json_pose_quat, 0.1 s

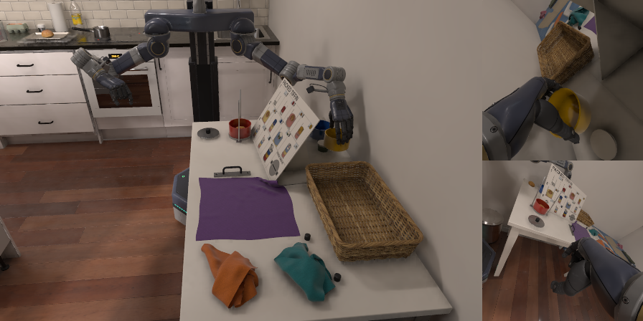R 399 -341 1012, 8 19 -98, 42 89 21, 38, tips 15 10 124, 15 84 126, 6 44 74, -10 40 66, -21 39 59. L 660 532 959, 2 9 -100, -100 1 -2, 96, tips 15 13 123, 21 -99 125, 4 -101 125, -12 -98 122, -28 -94 108. Base. Camera 1782 58 1604, -83 7 -55, 8 100 0
{"right": {"position": [0.399, -0.341, 1.012], "rotation": [0.019, 0.216, 0.971, 0.102], "gripper": 0.038, "thumb": [0.015, 0.010, 0.124], "index": [0.015, 0.084, 0.126], "middle": [0.006, 0.044, 0.074], "ring": [-0.010, 0.040, 0.066], "little": [-0.021, 0.039, 0.059]}, "left": {"position": [0.660, 0.532, 0.959], "rotation": [0.039, -0.704, 0.709, 0.023], "gripper": 0.096, "thumb": [0.015, 0.013, 0.123], "index": [0.021, -0.099, 0.125], "middle": [0.004, -0.101, 0.125], "ring": [-0.012, -0.098, 0.122], "little": [-0.028, -0.094, 0.108]}, "base": [0.000, 0.000, 0.000]}

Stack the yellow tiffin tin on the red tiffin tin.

{"right": {"rotation": [0.020, 0.216, 0.971, 0.103], "index": [0.015, 0.084, 0.125], "middle": [0.006, 0.044, 0.073], "ring": [-0.010, 0.040, 0.065]}, "left": {"position": [0.644, 0.532, 0.964], "rotation": [0.037, -0.704, 0.709, 0.023], "gripper": 0.084, "thumb": [0.014, -0.012, 0.127], "index": [0.021, -0.090, 0.127], "middle": [0.004, -0.089, 0.125], "ring": [-0.012, -0.094, 0.122]}}
